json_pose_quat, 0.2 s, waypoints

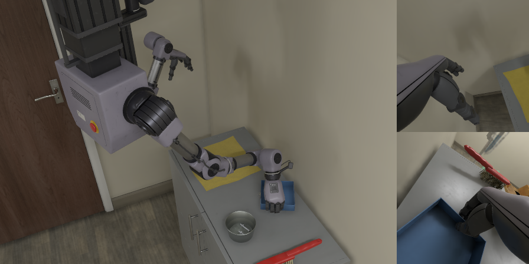R 455 -381 21, 7 8 -99, -60 -79 -11, 4, tips 15 35 124, 21 54 126, 5 55 125, -12 56 122, -30 57 109. L 508 262 382, 0 0 -100, -100 0 0, 96, tips 15 12 123, 26 -105 124, 5 -106 125, -16 -106 122, -40 -102 103. Base. Camera -546 -1180 1453, 48 62 -62, 75 -66 -7
{"right": {"position": [0.455, -0.381, 0.021], "rotation": [0.050, -0.947, 0.317, -0.018], "gripper": 0.004, "thumb": [0.015, 0.035, 0.124], "index": [0.021, 0.054, 0.126], "middle": [0.005, 0.055, 0.125], "ring": [-0.012, 0.056, 0.122], "little": [-0.030, 0.057, 0.109]}, "left": {"position": [0.508, 0.262, 0.382], "rotation": [0.000, 0.707, -0.707, 0.000], "gripper": 0.096, "thumb": [0.015, 0.012, 0.123], "index": [0.026, -0.105, 0.124], "middle": [0.005, -0.106, 0.125], "ring": [-0.016, -0.106, 0.122], "little": [-0.040, -0.102, 0.103]}, "base": [0.000, 0.000, 0.000]}

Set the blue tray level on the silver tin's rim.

{"right": {"position": [0.455, -0.381, 0.024], "rotation": [0.050, -0.947, 0.316, -0.017], "gripper": 0.000, "thumb": [0.015, 0.040, 0.124], "index": [0.020, 0.050, 0.126], "middle": [0.005, 0.051, 0.125], "ring": [-0.012, 0.052, 0.122], "little": [-0.029, 0.053, 0.109]}, "left": {"position": [0.507, 0.262, 0.382]}}
